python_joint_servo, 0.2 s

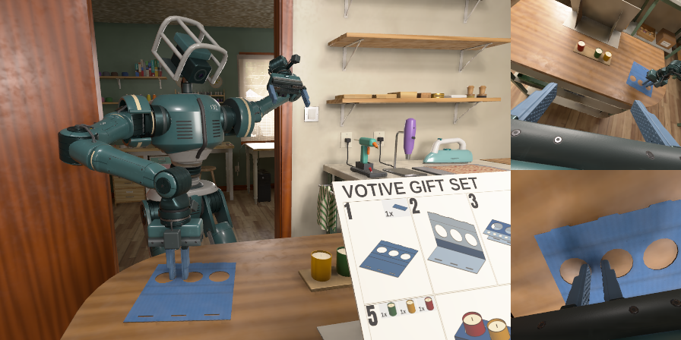R joints 78 40 -93 72 -96 77 -113, 552 -278 12, 1 0 -100, 58 82 0, 17. L joints -1 111 42 133 -72 60 44, 383 216 401, 68 -32 -66, -33 -94 11, 110. Torso joints 405. Base. Camera 1169 -511 362, -79 58 -18, 59 81 -1
right.servo_j([1.366, 0.707, -1.625, 1.251, -1.668, 1.343, -1.964])
right.gripper.move(0.017)
left.servo_j([-0.015, 1.944, 0.725, 2.314, -1.260, 1.050, 0.760])
left.gripper.move(0.110)
torso.move(0.405)
base.move(0.000, 0.000, 0.000)

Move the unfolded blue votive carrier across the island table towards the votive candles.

right.servo_j([1.373, 0.705, -1.624, 1.249, -1.662, 1.358, -1.965])
right.gripper.move(0.013)
left.servo_j([-0.016, 1.946, 0.726, 2.312, -1.258, 1.049, 0.758])
